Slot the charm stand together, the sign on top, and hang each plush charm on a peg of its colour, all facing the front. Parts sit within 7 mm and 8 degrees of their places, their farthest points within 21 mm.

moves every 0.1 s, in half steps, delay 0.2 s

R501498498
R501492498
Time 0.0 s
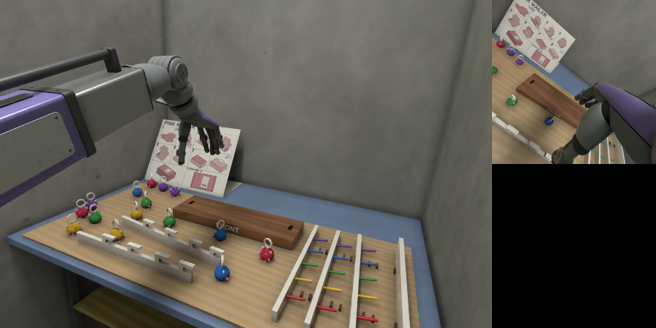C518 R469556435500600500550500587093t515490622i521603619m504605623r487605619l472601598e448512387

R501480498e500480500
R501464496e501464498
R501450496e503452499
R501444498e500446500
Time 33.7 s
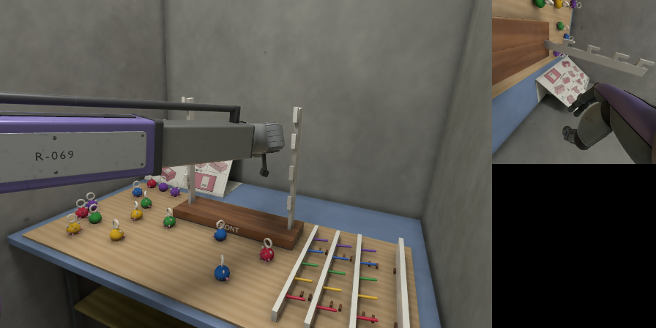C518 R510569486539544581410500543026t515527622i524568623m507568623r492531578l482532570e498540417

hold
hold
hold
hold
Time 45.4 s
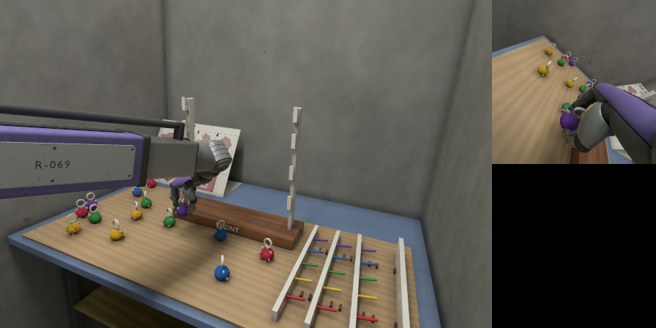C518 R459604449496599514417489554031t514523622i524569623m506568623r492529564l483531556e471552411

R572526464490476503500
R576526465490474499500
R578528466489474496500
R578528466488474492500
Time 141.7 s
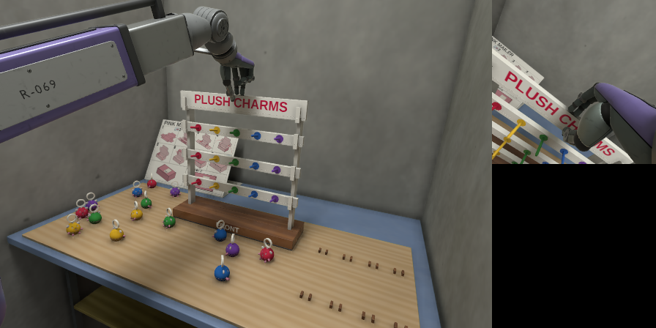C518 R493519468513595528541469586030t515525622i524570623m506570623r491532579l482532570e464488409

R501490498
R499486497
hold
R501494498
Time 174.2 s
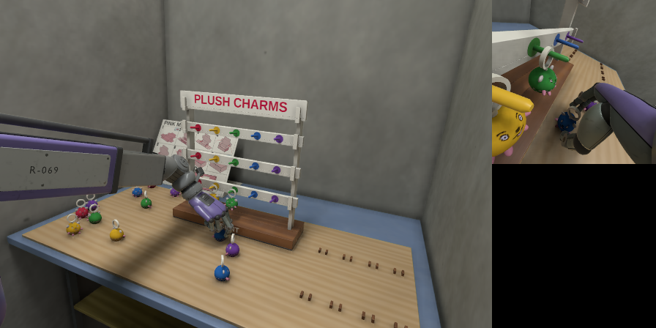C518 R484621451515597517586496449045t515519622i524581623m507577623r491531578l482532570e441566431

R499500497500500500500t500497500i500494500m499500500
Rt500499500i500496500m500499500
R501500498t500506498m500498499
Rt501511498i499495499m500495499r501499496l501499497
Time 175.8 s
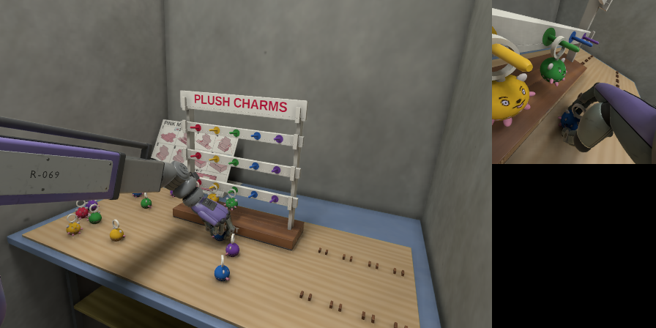C518 R484623451507598521598497482031t515524622i523570623m506571623r492528568l484530559e443567419

R503498497502428501500m500495498r500500497
R503498499502430501500r500500497
R503500499502434501500
R504500499503448499500
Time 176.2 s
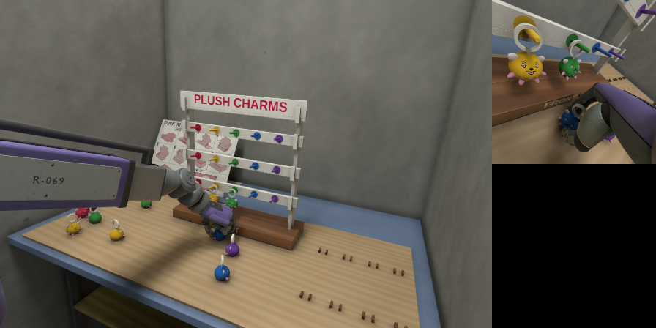C518 R484623451497598521596497527031t515524622i524570623m506571623r492528566l483531557e448567409

R504498499503464499500
R503498499502482501500
R501498498502494501500
hold
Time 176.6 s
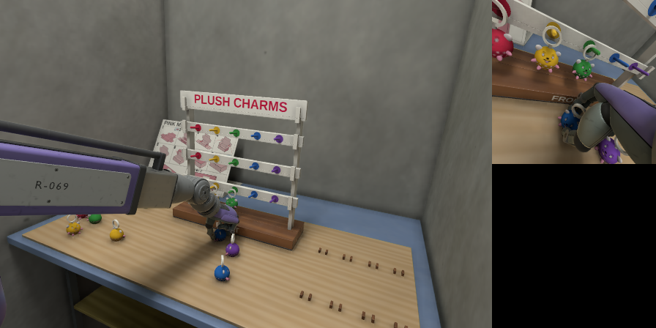C518 R484623451490598519579497561031t515524622i524570623m507571622r492528565l483531557e456567403

hold
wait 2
R498500499
hold
hold
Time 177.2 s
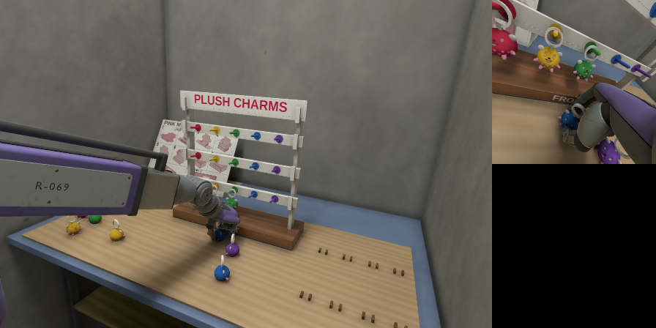C518 R484623451489597520578496563031t515524622i524570623m507571622r492528565l483531557e457567402

hold
Rt501506499i499497500m500497500
Rt499500500i500499500m500500501r500500501
Rt500499500i500501500m500501500r500500501
Rt500499500r500500499
Rt500499500i500501500m500501499r500500499
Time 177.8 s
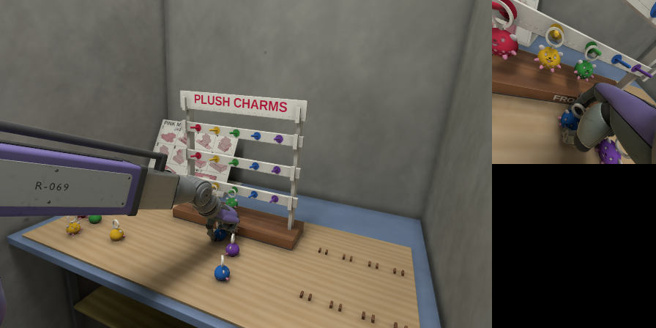C518 R484623451489597520578496563033t515523622i524570623m507572623r492528566l483531557e456567402

Ri500501500m500502500
Rt500495500i500505500m500505500r500500501
Rt500494500i500507500m500506500r500500503l500499505
Rm500504500r499502506l499500508
Rr499502506l499500506
Rr499502506l499502509
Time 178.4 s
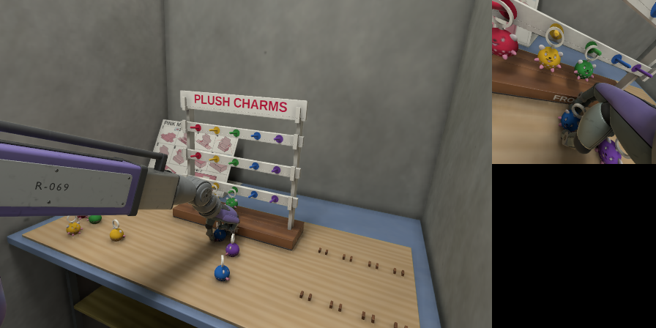C518 R484623451489597520578496563042t515519622i524575623m507576623r492528567l483530558e456567402

Rm500501500r500500505l500502506
R501498498500506500500t500498500i499502500m500503500r500501504l500502505
R499498497500518500500r500501503
R496496499500536500500l500501502
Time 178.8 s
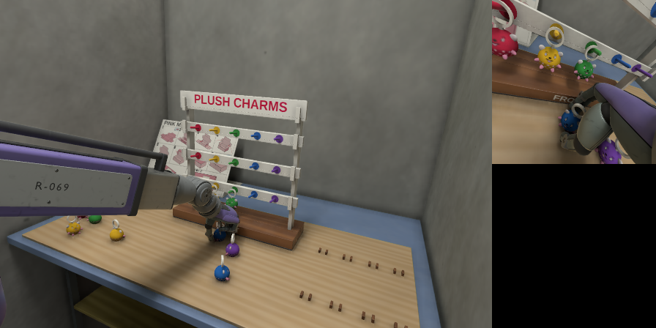C518 R484623451489597520578496563047t515516622i524578623m507578622r491530575l482531567e456567402

R496496499500556500500i500501500
R498496499500568500500
R498496499498574499500
R498498499498576499500
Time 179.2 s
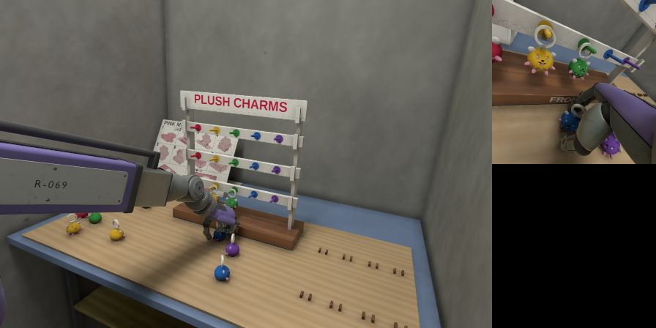C518 R484623451495597522593497536051t514515622i523580623m507581622r491531578l481533570e448567408

R497498501501574498500
R497498501501574498500
R497498501498574499500
R497500501497574501500
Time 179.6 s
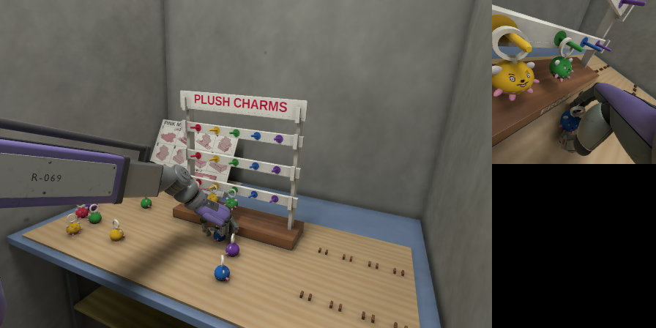C518 R484623451506597522599497489051t514515622i523580623m507581622r491531578l481533570e443567418

R500500500497574501500
R498500499497564501500
R497500501499546502500
R498500499500530500500
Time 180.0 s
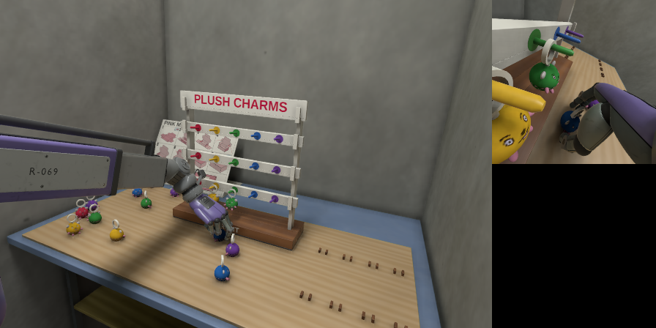C518 R484622451517597515576496435051t515515622i524580623m507581622r491531578l481533570e443568439

R499500497504516495500
R499500497508508490500
R497500497514508486500
R495500496517510481500
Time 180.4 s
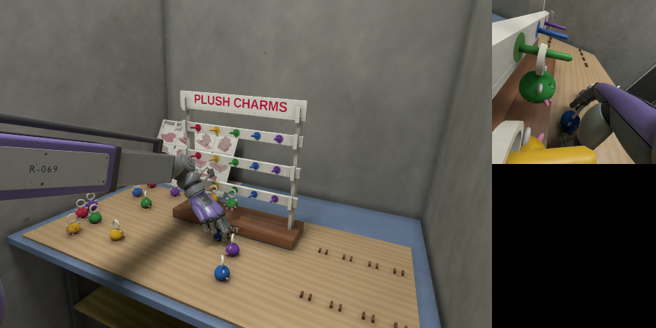C518 R483623451521597512562496422051t515515622i524580623m507581622r491531578l481533570e444568442

R494500494519512477500
R494500494519512477500
R495502496518510479500
R497502497515510482500
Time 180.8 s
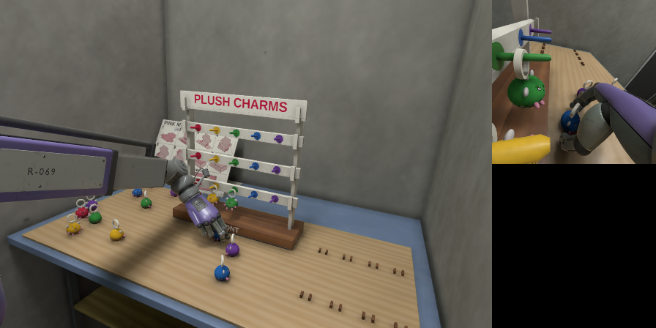C518 R483623451536591521556497417051t515515622i524580623m507581622r491531578l481533570e439571439

R497500497511508487500
R497500497506504494500
hold
hold
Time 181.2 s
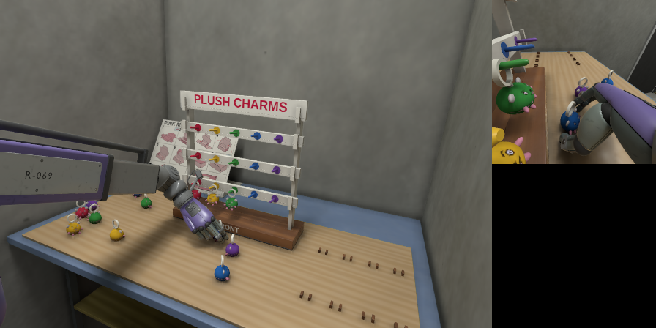C518 R483623451549582528549500413051t515515622i524580623m507581622r491531578l481533570e434575437

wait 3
R503498499t500503500i500498500m500497500
R504500499501498498500t500506500i500494500m500494500
R504500499t500510500i500491500m500490500
R503498499500498500500t500509500i500489500m500489500
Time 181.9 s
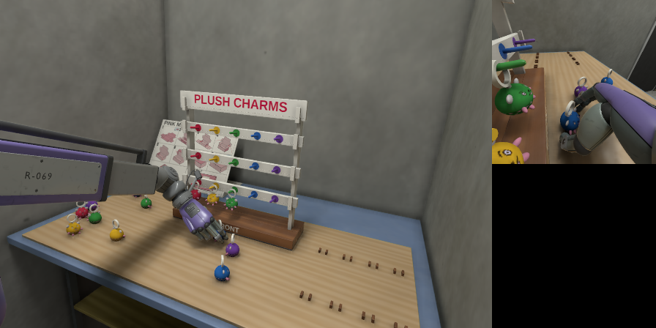C518 R483623451550582528549500413049t515516622i524579623m507579622r491531578l481533570e434575437

R501498498t500507500i500494500m500496500
Rt500497500m500501500
Rt501503499m500500499r500500499l501500500
Rt501508498i499495499m499496499r500499496l501499497
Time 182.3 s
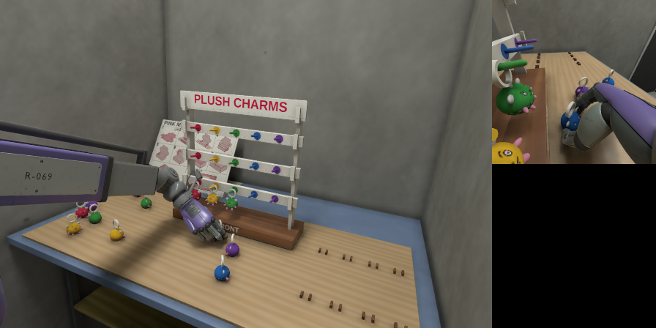C518 R483623451550582529550500413035t515522622i524571623m507572623r491531578l481533570e434575437

Rt501508498i500496499l502499496
Rt501505499m500497500r500499496
Rt500506499i500495500m500497500r500499496l501499496
Rt500507498i499494499r500499496l501499496
R501496498t500508498m500496499r500499496
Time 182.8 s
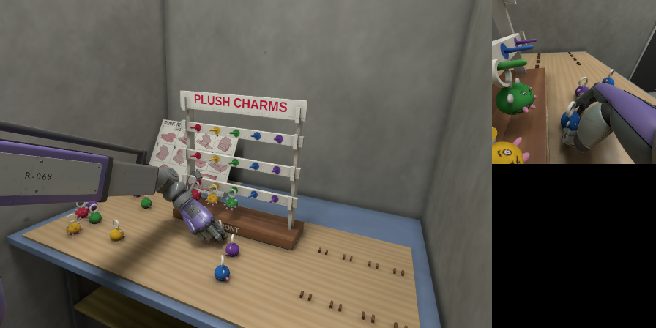C518 R483623451550582529550500413032t515523622i524570623m506570622r492530574l483532566e434575437

R501482498t501508498r500499496l501500496
R503466497500496500500r500499496
R513458494500486500500
R524458492499474502500t501509498r500499496l501500497
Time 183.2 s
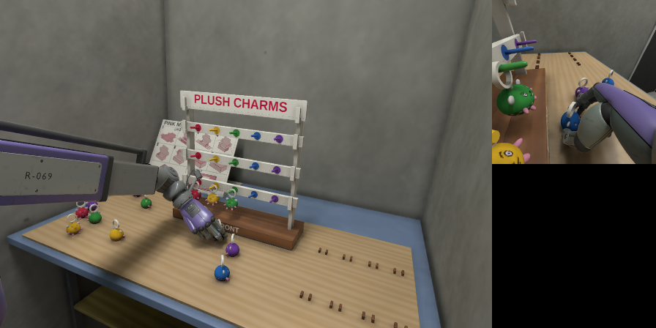C518 R483622451550582529550500413032t514523622i524569623m506570623r492529571l483531562e434574437

R529460489499466502500r500500496
R532464488497464501500t501510498r500500496
R534468489497462501500t501511498i499494500m500496499r500500497
R536470489499462502500t501512497i499493499m500495498r500500497
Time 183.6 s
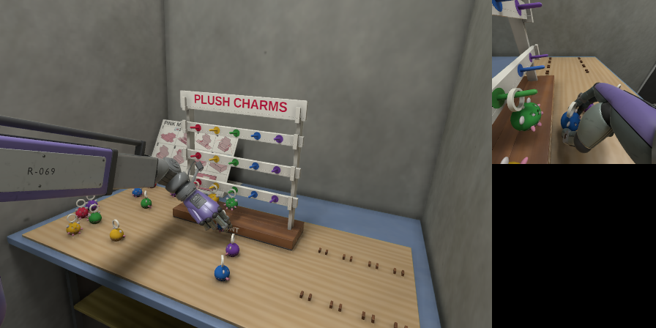C518 R487614450543583536564500423032t515523622i524569623m506569623r492528567l483531558e437566429

R534470489499462502500
R534470489499462502500
R534470489499462502500
R533470490500464500500
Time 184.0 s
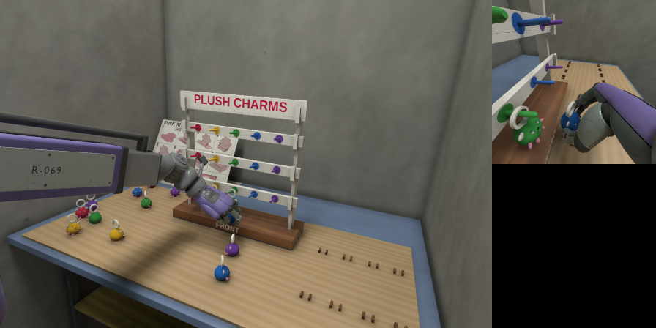C518 R494607448529584546584500446031t515523622i524569623m506569622r492528565l483531557e445559415

R533474497500468500500
R530480504500474500500
R524492517500486500500
R517500525500494500500
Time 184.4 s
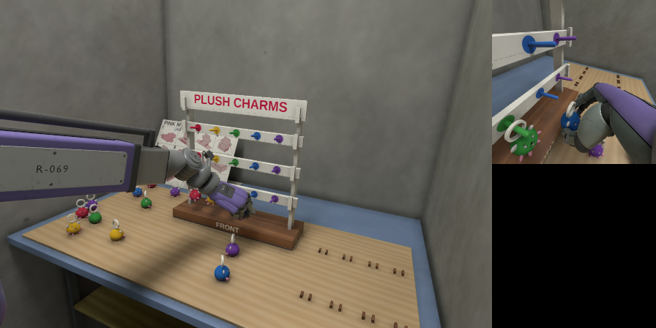C518 R501601448516585551595501469031t514523622i524569623m506569622r492528565l483531557e453554407

R510502519
hold
hold
hold
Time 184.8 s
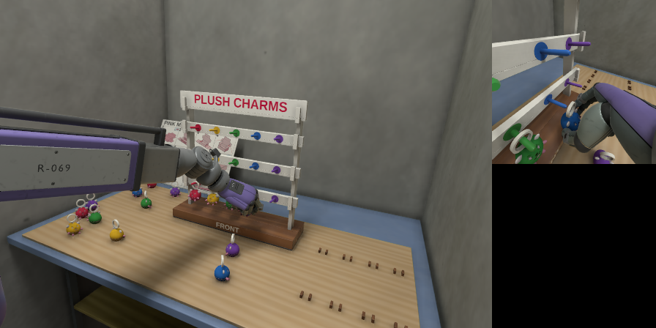C518 R504601452513585551597501474031t514523622i524569623m506569622r492528565l483531557e456554410

hold
R506500513500502500500
R512504526
R515506531
R513508528
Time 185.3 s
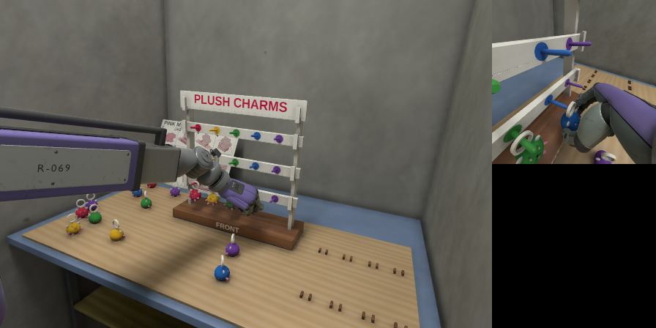C518 R505601453514585551596501473031t514523622i524569623m506569622r492528565l483531557e457555413

R508508520500502500500
R505508510t501509498i500495499m500496499
Rt500503500i500498500m500499500r500500499l500501500
R501500498t500499500i500501500m500501500r499500500l501500500
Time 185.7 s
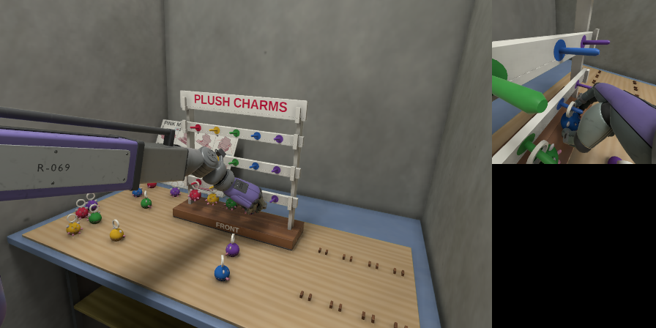C518 R507603459514585551596501472031t514523622i524569623m506569622r492528565l483531557e459556417

Rr499500500l500500501
Rt500499500i500501500m500501500r501500500l500499500
Rr501500500
Rt500499500i500501500m500501500
Rt500498500i500502500m500502500
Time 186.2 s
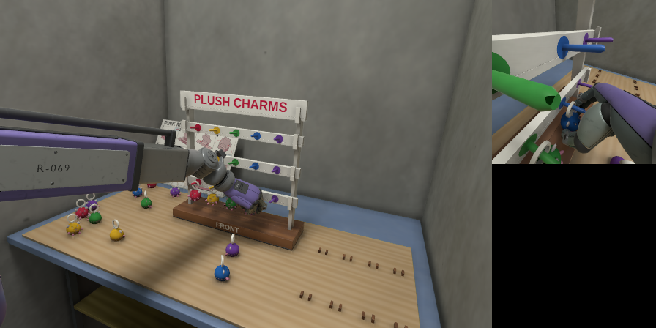C518 R507604459514585551596501472036t514521622i524572623m506572622r493528565l483530556e459557418

Rr499500500
Rt501500500i500503500m500502500r499500503l500501504
Rr499499505l500500505
Ri500501500m500501500r499502509l500501510
Rr499501506l500501506
Rr500501504l500501504
Rt500499500i500501500m500502500r500501503l500500502
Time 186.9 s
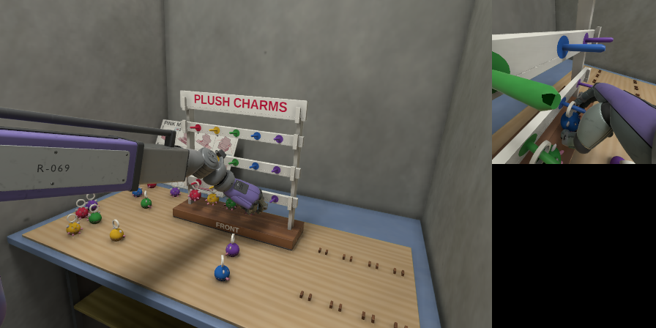C518 R507604459514585551596501472039t515520622i524575623m506574622r492528570l483530562e459557418

Rl500500502
Rl500501502
Rr500501502l499501505
hold
Rl500501502
Rt500499500i500501500m500501500l500501501
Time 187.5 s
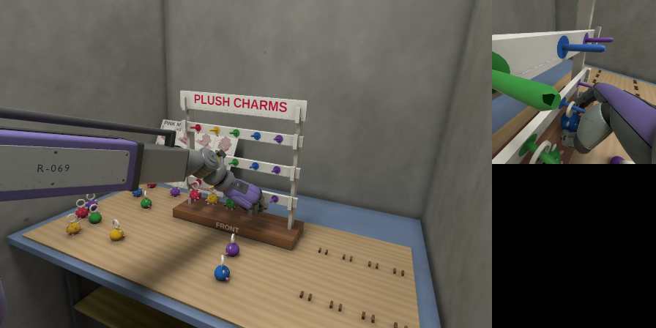C518 R507604459514585551596501472041t515520622i524575623m507576623r492530577l482532568e459557418

Rt500498500i500502500m500502500
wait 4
R495498485t500499500i500501500m500501500
R487498470
R471494456501500498500
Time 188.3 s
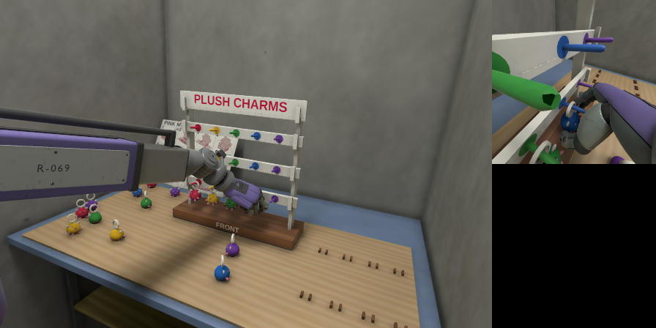C518 R507604459514585551596501472044t515518622i524577623m507578623r492531578l482532570e459557418

R454488456t500499500
R428480481503500497500
R409476510508500494500
R399480528509500493500
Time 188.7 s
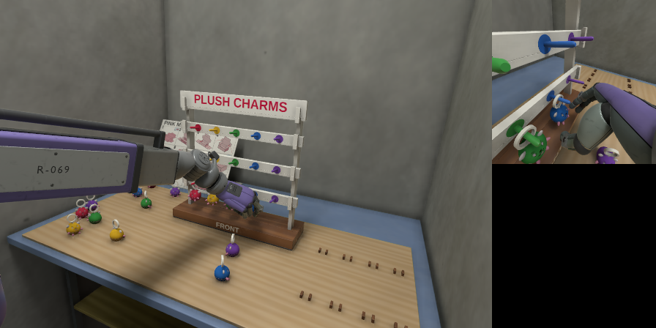C518 R501603452515585551596500472046t515517622i524578623m507578623r492531578l482532570e453556410

R397484534509500493500
R398490536512498491500
R397498538512496489500
R399506539512494489500
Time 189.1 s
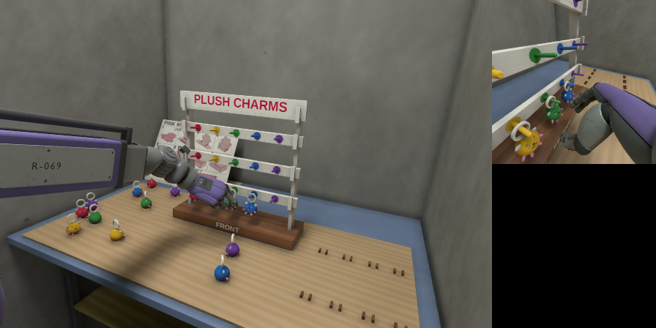C518 R481599456520581556596496472046t515517622i524578623m507578623r492531578l482532570e434555411

R403512540512494489500
R404518543513492488500
R406524545513492488500
R412528552512488489500
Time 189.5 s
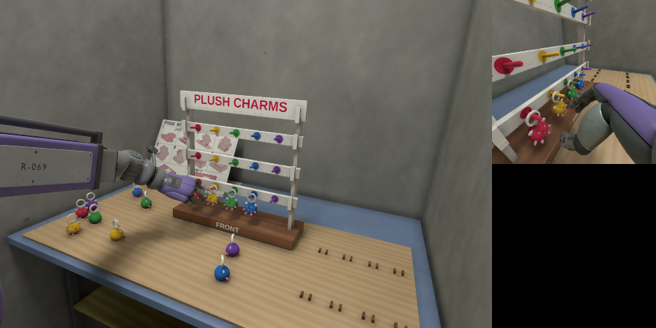C518 R460599465524574563596491474046t515517622i524578623m507578623r492531578l482532570e415560415

R417530560510484491500
R433528570504478495500
R448524581498474499500
R465520592492468504500
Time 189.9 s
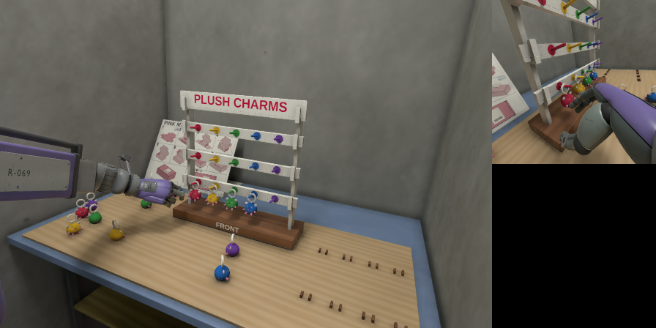C518 R441605477525566571597484481046t515517622i524578623m507578623r492531578l482532570e400570421

R481516595487466506500
R497510592485466507500
R507506589484466509500
R515502584481468510500
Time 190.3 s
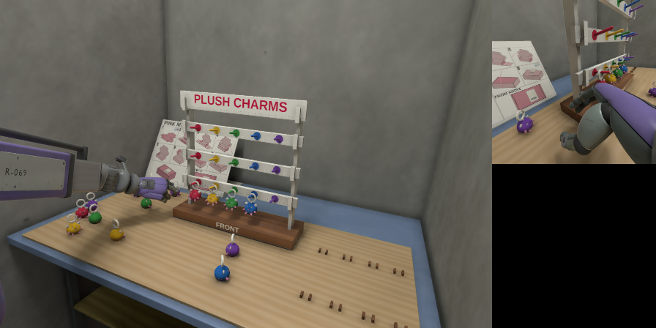C518 R432610496510570571599484502047t515517622i524578623m507578623r492531578l482532570e399573434

R520502581481468512500
R521504579483470511500
R518510570486474510500
R510516550492484506500
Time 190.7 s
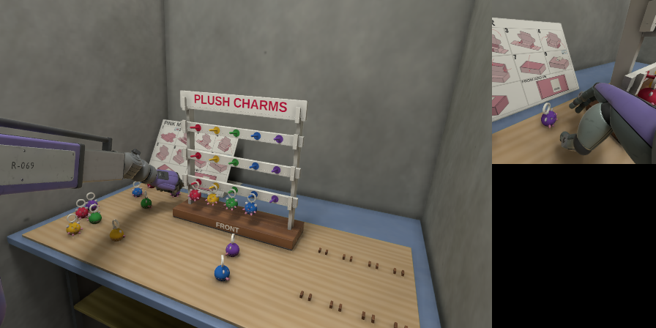C518 R433613517486579559596495529047t515517622i524578623m507579623r492531578l482532570e412569454

R502520530
R500514513500498500500
hold
hold
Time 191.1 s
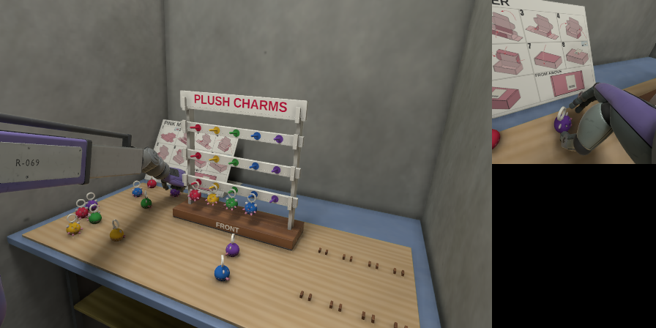C518 R434617526478582553593500538047t515517622i524578623m507579623r492531578l482532570e416571462

hold
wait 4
R503496499
hold
hold
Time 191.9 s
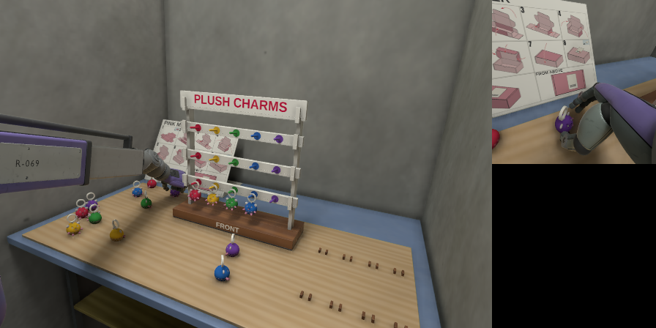C518 R434618526478582553592500538047t515517622i524578623m507579623r492531578l482532570e416571462

hold
R499508504
R496518511t500501500i500498500m500499500
R494524517500502500500t500505500i500494500m500495500
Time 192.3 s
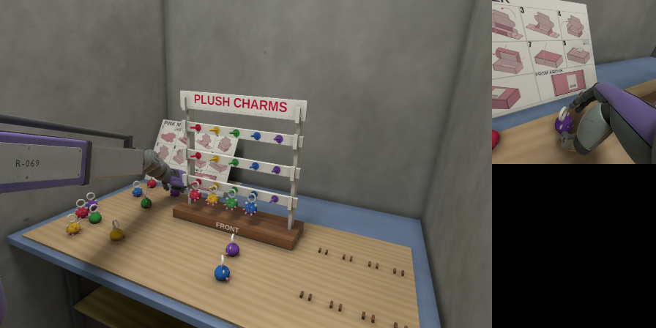C518 R434618527478582553592500538047t515517622i524578623m507579623r492531578l482532570e417571462

R495522515t500508500i500493500m500492500
R497514508t500510500i500493500m500490500
Rt500503500i500494500m500496500
R501498498t500499500i500497500m499500500
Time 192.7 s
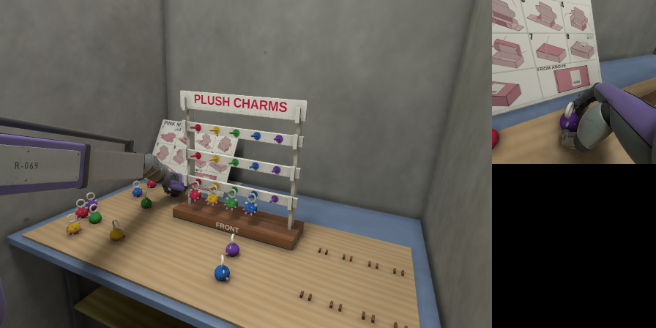C518 R433623530479582553593500537035t515522622i524572623m507573623r492531578l482532570e416576466

Rt500504499i499496499m500499499r500500499l501500500
Rt501510498i499495499m500496499r500499496l501499497
Rt501509498l502499496
Rt501509498i499494499r500499496
Rr500499496l502499496
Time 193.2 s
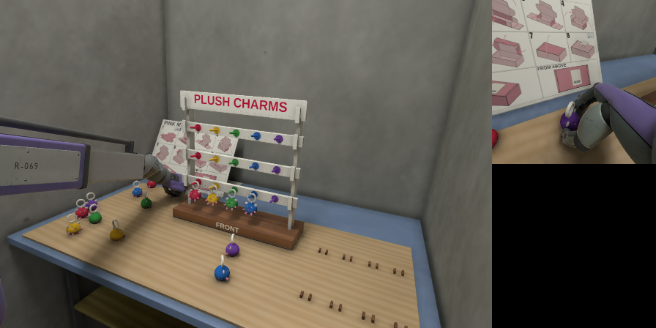C518 R433623530479582553593500537032t515523622i524570623m507570622r492531576l482532569e415576466

Rr500499496l501499496
Rr500499496
R501494498r500499496l501499496
R501480498r500499496l501500497
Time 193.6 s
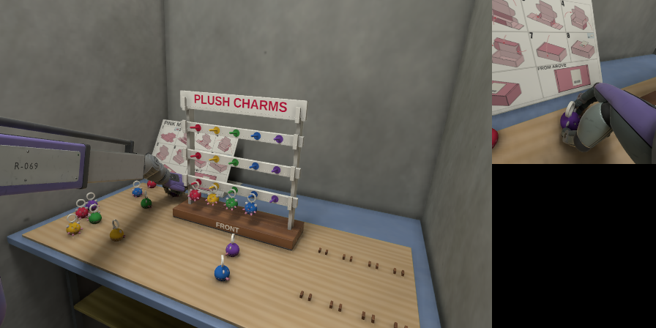C518 R433623530479582553593500537031t515523622i524570623m507570623r492529572l483530563e415576466

R500466489
R493464459500504500500m500496499r500499496l500500498
R485468427502508501500
R485476404502510501500t500509498r500500496l500501498
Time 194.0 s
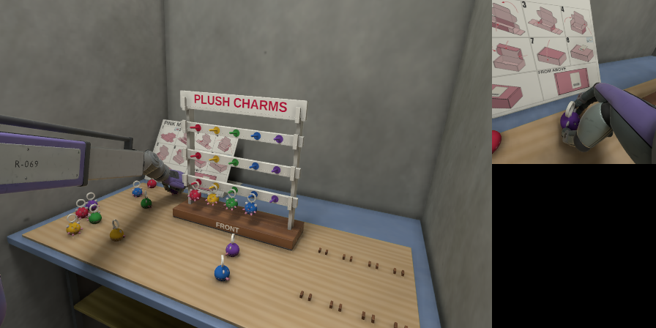C518 R433619529479582553593500537031t515523622i524570623m507570623r492528569l484530560e415573466

R492480391502510501500t500511497i499493499m499495499
R501480390500510500500t501512497
R509476391500512500500i499492499r499501498
R522472395498512499500r499501498
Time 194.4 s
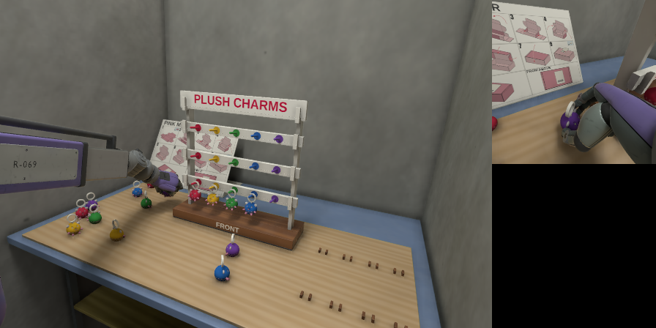C518 R430614506483581556596500530031t515524622i524570623m506570623r492528565l483531557e410567443

R533468395496512499500
R545466403494512500500
R557462412494512500500
R568460420492512499500
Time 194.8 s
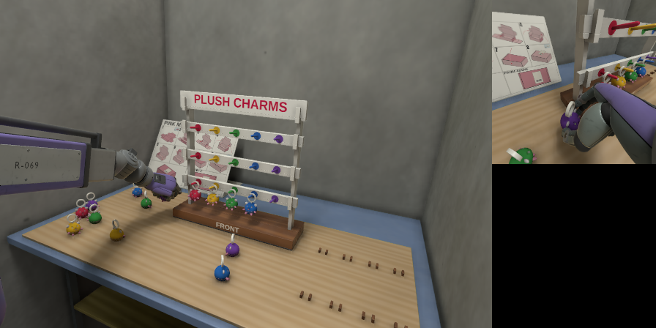C518 R435608486488582556597499522031t515524622i524569623m506570623r492529565l483531557e410563428

R574460429490510499500
R578462436490510499500
R578464443492510499500
R580468448494512500500
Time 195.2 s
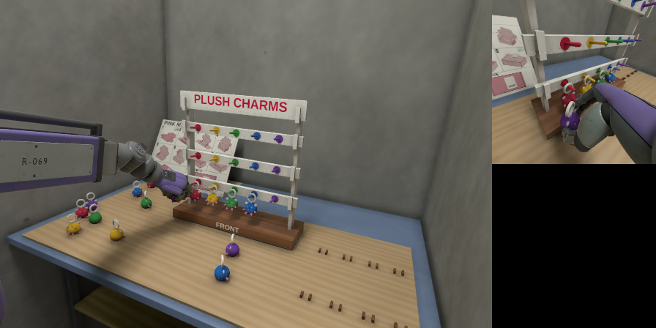C518 R449600470492585552599500515031t515524622i524569623m506570623r492529565l483531557e418554415

R584474449494514498500
R585480452496516499500
R586486454498516499500
R587492457499518497500
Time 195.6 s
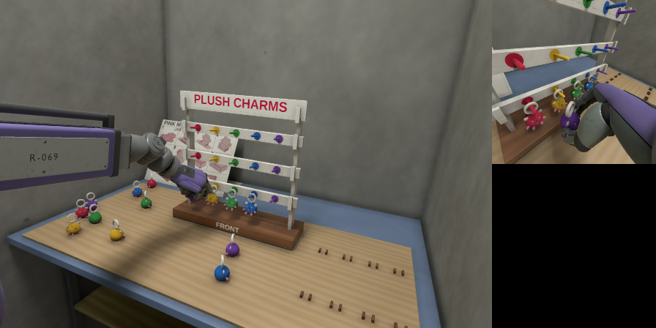C518 R469594458497588548600501504031t515524622i524569623m506570623r492529565l483531557e432547406

R589496459499520497500
R588502461501520498500
R589506464503522499500
R589510466504522499500
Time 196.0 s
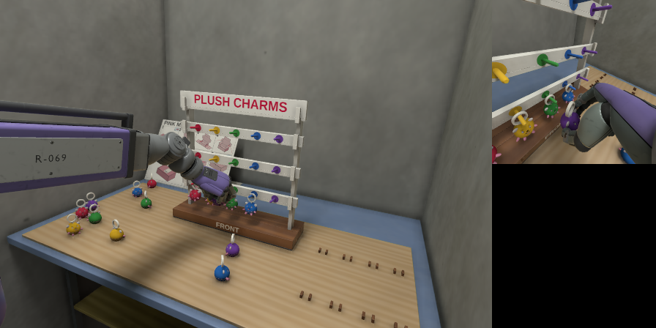C518 R487593449504588547600500491031t515524622i524569623m506570623r492529565l483531557e445546403

R590514468505522498500t500512497m500495498r500500498l501500500
R589520470505524498500
R583522474505524498500
R569518486505520498500
